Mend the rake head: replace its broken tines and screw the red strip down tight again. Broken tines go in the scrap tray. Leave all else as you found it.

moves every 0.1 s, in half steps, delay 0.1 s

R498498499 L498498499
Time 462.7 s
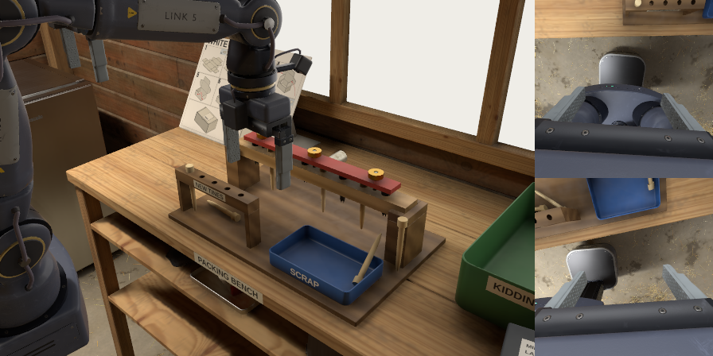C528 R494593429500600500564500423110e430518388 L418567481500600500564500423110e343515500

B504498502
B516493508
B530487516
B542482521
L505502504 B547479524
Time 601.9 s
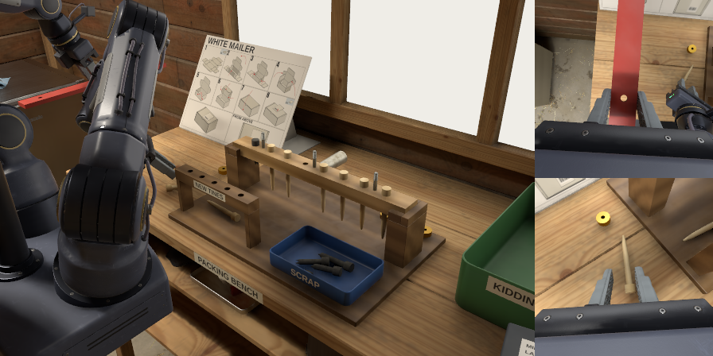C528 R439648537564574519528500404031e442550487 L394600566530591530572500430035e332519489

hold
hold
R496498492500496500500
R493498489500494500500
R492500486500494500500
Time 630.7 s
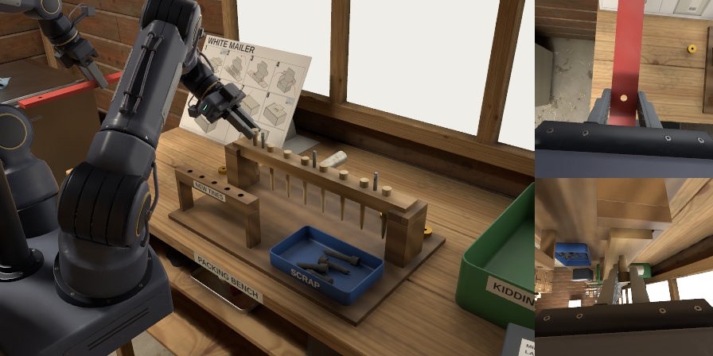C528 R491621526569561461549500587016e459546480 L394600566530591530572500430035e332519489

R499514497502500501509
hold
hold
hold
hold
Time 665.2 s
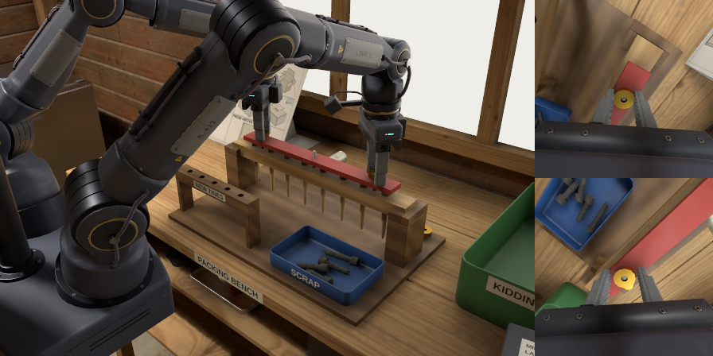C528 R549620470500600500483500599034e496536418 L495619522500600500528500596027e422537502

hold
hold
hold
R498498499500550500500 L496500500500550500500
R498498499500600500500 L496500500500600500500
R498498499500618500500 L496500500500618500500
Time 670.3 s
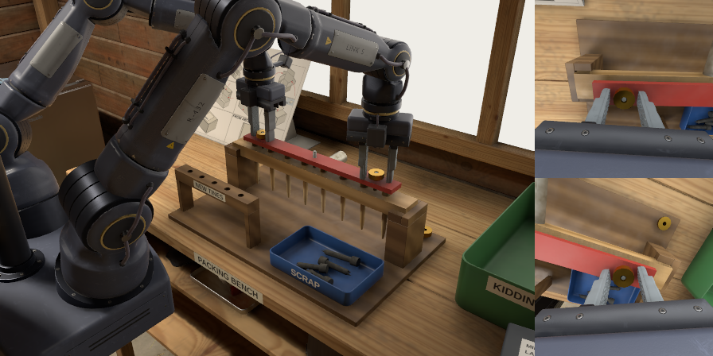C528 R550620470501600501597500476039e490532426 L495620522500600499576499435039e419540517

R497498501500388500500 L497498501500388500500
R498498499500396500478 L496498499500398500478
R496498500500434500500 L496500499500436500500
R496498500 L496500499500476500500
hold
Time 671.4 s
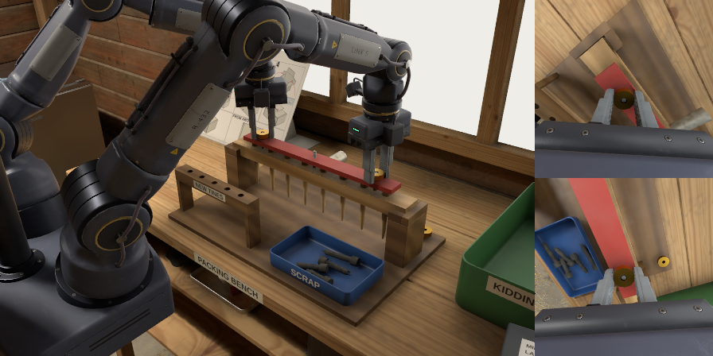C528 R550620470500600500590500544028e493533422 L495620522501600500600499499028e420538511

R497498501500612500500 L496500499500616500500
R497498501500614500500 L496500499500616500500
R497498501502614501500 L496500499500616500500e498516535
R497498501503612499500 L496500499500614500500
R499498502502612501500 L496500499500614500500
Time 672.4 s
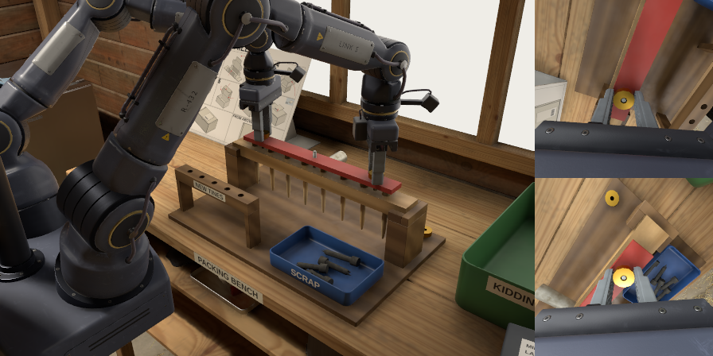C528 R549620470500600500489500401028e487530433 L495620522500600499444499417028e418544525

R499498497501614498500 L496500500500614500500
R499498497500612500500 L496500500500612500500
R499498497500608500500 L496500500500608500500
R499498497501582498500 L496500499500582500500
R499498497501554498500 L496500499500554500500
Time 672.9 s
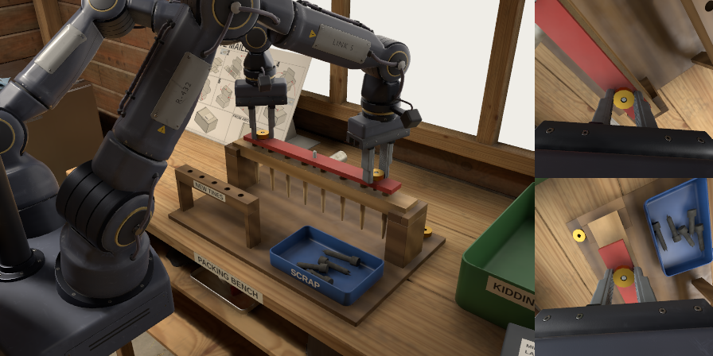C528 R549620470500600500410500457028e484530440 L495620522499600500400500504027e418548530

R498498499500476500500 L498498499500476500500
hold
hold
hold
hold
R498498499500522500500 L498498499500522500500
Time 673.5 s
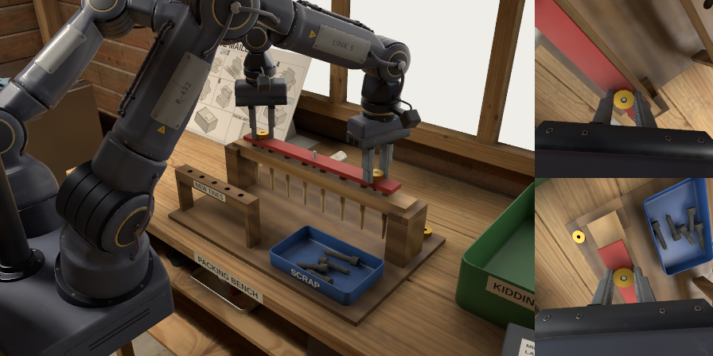C528 R549620470500600500412500453027e484530440 L495620522499600500400499500027e418548530

R498498499500542500500 L498498499500542500500
R498498499500532500500 L496498499500532500500
R498498499500514500500 L494498498500514500500
hold
hold
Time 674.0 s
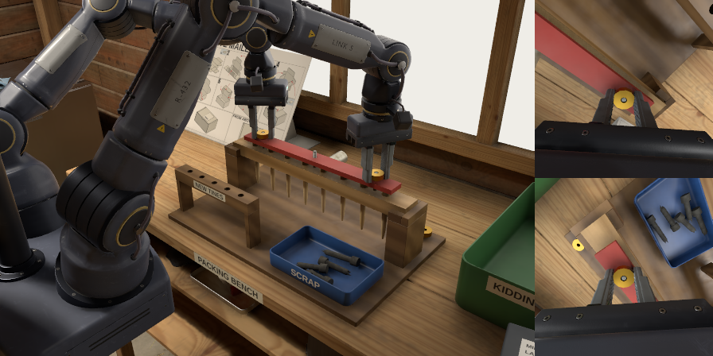C528 R549620470500600500405500470027e483530441 L495620522500600500402500518027e418549531

L498498499500500500500
hold
hold
hold
R496498499501504498513 L496498499500500500513
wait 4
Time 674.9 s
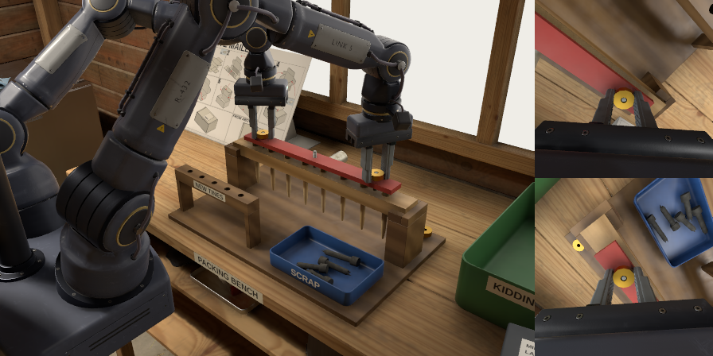C528 R549620470500600500404500471035e483530441 L495620522500600500402500518031e418548530

R497498501
R497492501500500500504 L497494501500502500500
R497476501 L496478500500504500500
R500456500 L492464499500500500500
R504436500 L483460500500490500500
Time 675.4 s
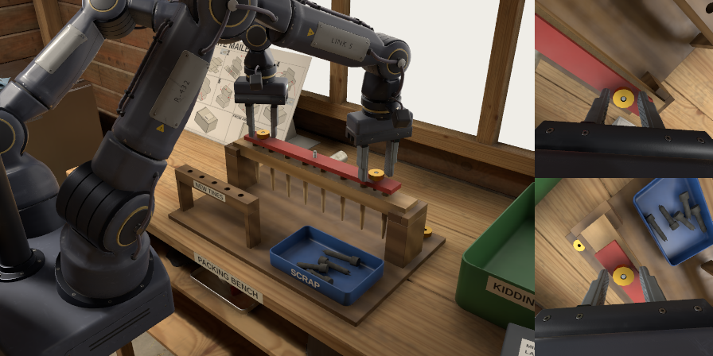C528 R549618470500600500404500472044e482530440 L495618522499600500402499519040e418548530

R512432502500494500500 L470464506500472500500
R518458503500476500500 L451472512501446498500
R522488504500452500500 L432478515501424498500
R522506504500422500500 L416476518500406500500
R521516501498402499500 L405474520500396500500
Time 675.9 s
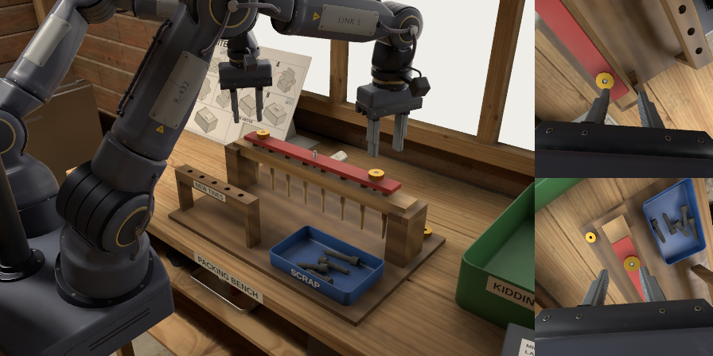C528 R554607471500600500415500448044e485531439 L483609525500600500404500473040e403536530

R525528503499394497500 L402474521500392500500
R529538502501392498500 L403474520498392499500
R535546504500394500500 L406476518497394501500
R537550505500394500500 L405474520499394502500
R537554503500392500500 L405474520500394500500
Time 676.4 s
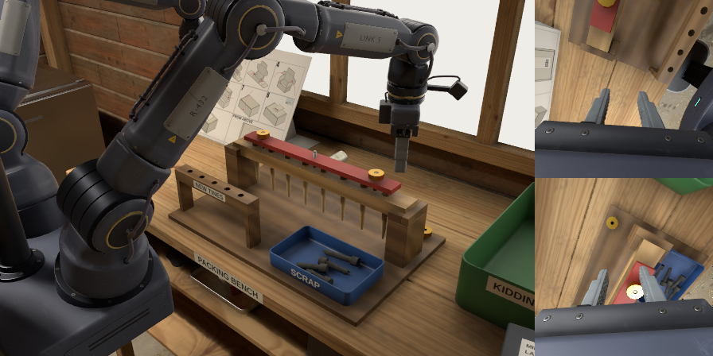C528 R562615472500600500488500401044e493537438 L460603530500600500463500407040e383524525

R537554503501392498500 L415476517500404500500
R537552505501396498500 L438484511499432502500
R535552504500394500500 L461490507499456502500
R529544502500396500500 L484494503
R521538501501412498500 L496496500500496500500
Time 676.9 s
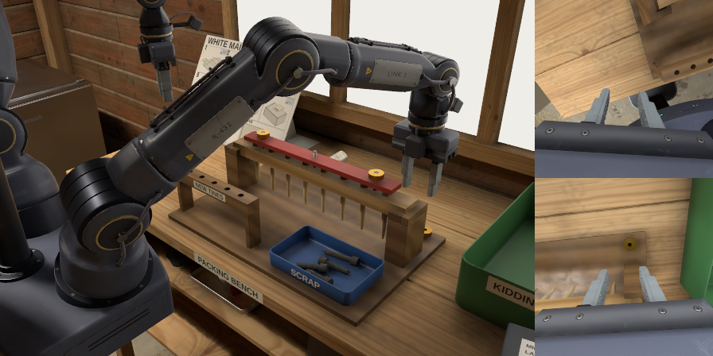C528 R573630473500600500578500438044e505551438 L440598534500600500537500407040e366519518

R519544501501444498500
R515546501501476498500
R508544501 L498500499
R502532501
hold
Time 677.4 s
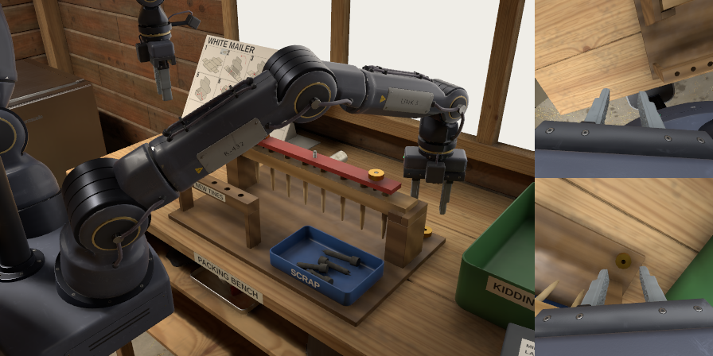C528 R578643474500600500598500479044e511561439 L440598534500600500539500408040e366519518

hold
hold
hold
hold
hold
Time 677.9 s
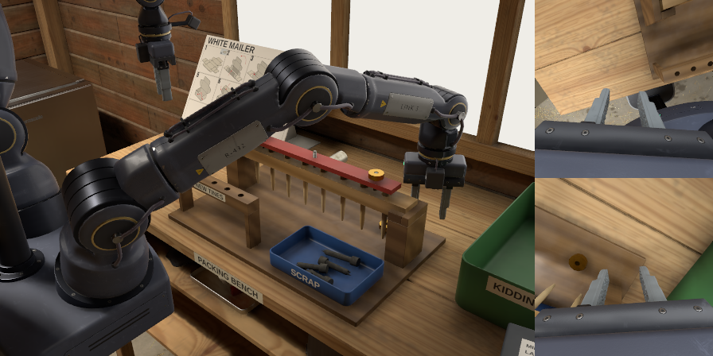C528 R578645474500600500598500478044e511562439 L440598534500600500539500408040e366519518

R484496503489498500494
R468492505477496504500
R448484513461496507500
R433480514450494509500
R438488513452494508500
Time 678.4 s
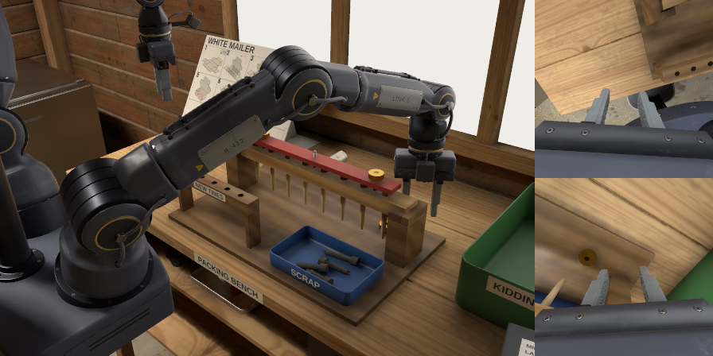C528 R572643475497599484598499481040e509562446 L440598534500600500539500408040e366519518

R454502509464496506500
R475516504482498504500
R489524500
R497516497499500502500
R498504499
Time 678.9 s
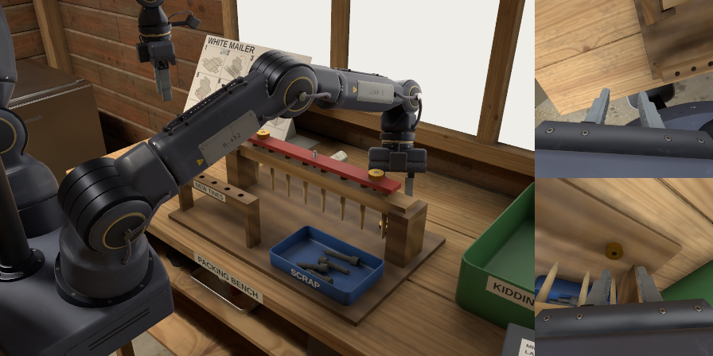C528 R562645477494591458599499484038e505567458 L440598534500600500539500408040e366519518

hold
hold
R490510503500506500500
R483524506501512498500
R483532506500512500500
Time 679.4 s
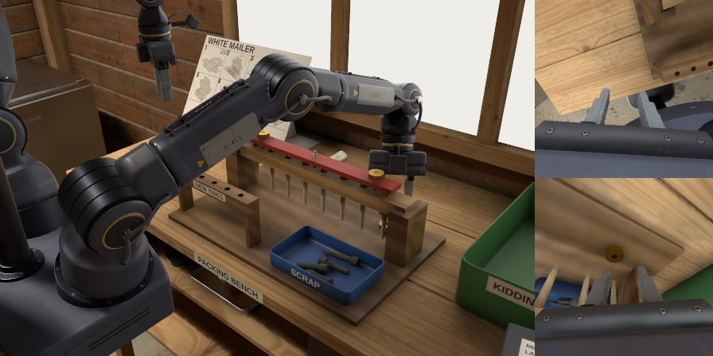C528 R561647478493590458598500482038e505569458 L440598534500600500539500408040e366519518

R487532506500508500500
R493530502
R496522499
R496512499
hold
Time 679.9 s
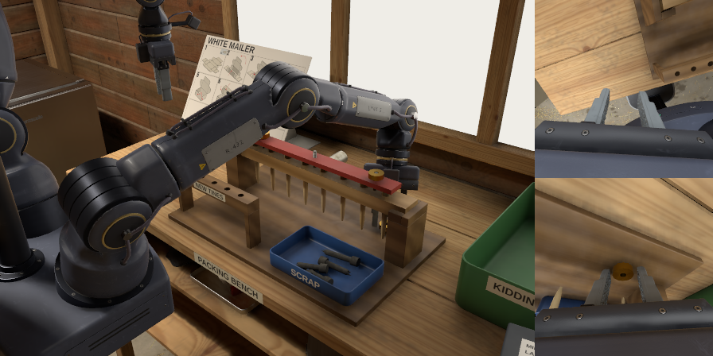C528 R559655479490590459597500476038e506572460 L440598534500600500539500408040e366519518

hold
R498498499500500500480
hold
hold
hold
hold
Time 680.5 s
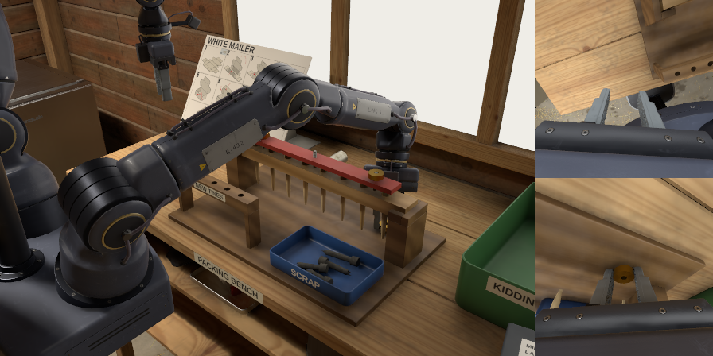C528 R559656479490590459597500476029e506573460 L440598534500600500539500408040e366519518

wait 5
R499498497
hold
hold
hold
R498488499
R499476502
R500466506500496500500
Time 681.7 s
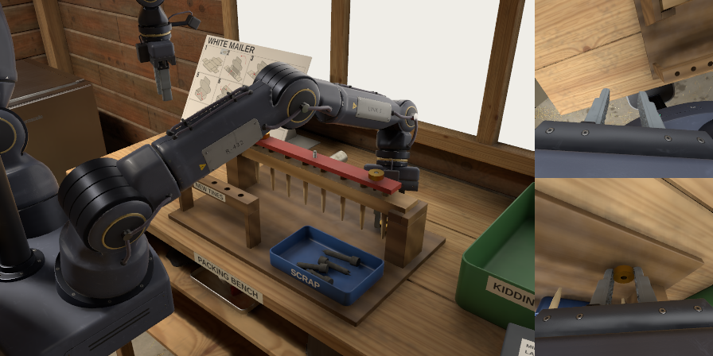C528 R559654479490590459597500476029e506572460 L440598534500600500539500408040e366519518

R503464516502486501500
R508478531500468500500
R509500540498458499500
R507518533501470498500
R503528516
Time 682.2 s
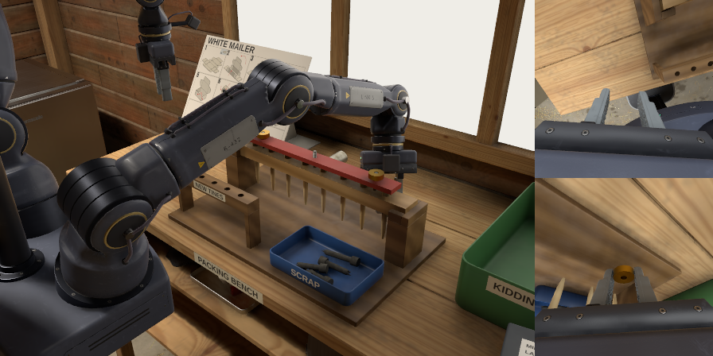C528 R561650486500590457600500500029e504572463 L440598534500600500539500408040e366519518

R500526504
R497520501500500500513
R498510499
hold
hold
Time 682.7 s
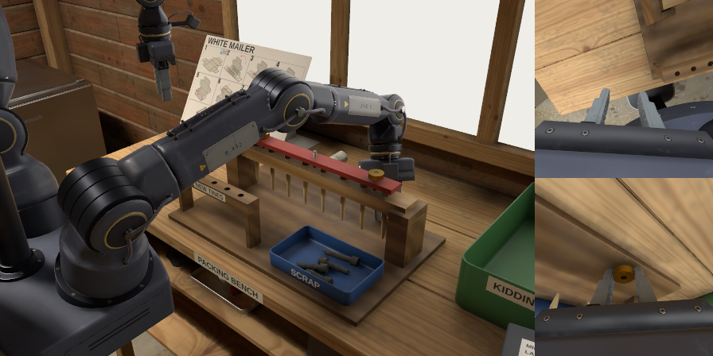C528 R561656488501591458600500502029e504576465 L440598534500600500539500408040e366519518

hold
hold
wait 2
R498482499
R498462499500500500503
R499438497
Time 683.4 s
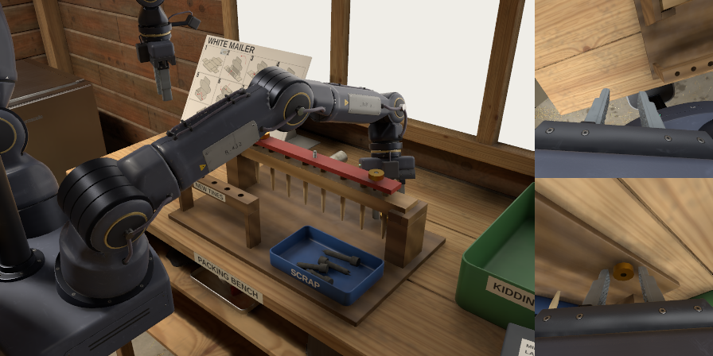C528 R561653488501591458600500502042e504576465 L440598534500600500539500408040e366519518

R497428497501496503500
R496446499508468514500
R497472501514438525500
R499488502519418530500
R499492504522406532500
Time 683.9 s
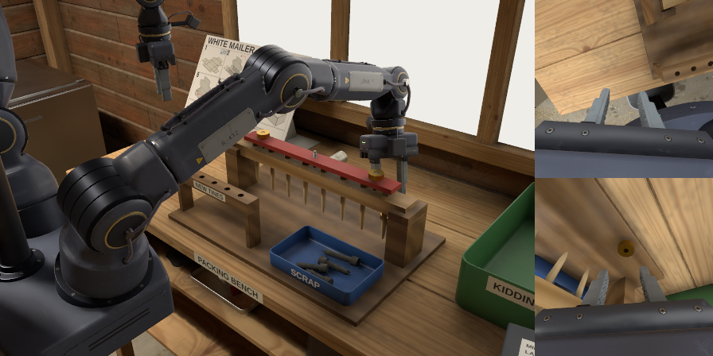C528 R561641488501594465594511533045e503565460 L440598534500600500539500408040e366519518

R497496501523398530500
R497500501523398525500
R499502504525396520500
R499502504524394515500
R497502503523400508500
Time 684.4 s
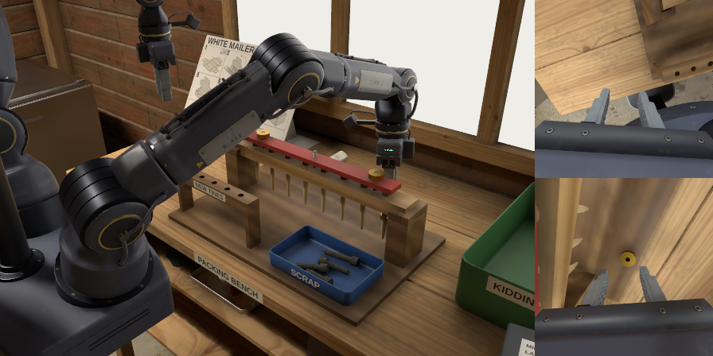C528 R561641489500599490511510599045e507557444 L440598534500600500539500408040e366519518

R497504503519412505500
R497514501512446502500
R498522499
R498516499502496501500
hold
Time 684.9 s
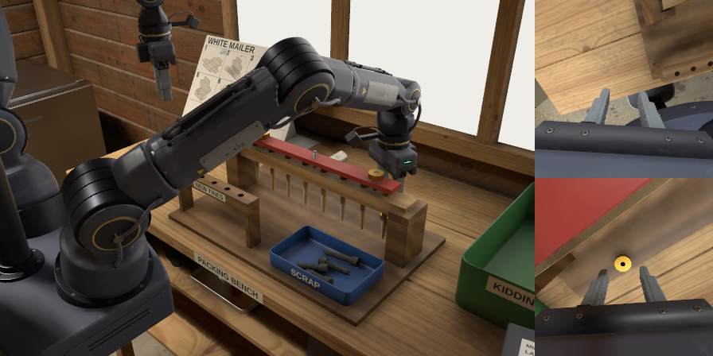C528 R561645489500600500468500595045e509558437 L440598534500600500539500408040e366519518

hold
hold
R497510497
R497524497
R498536495
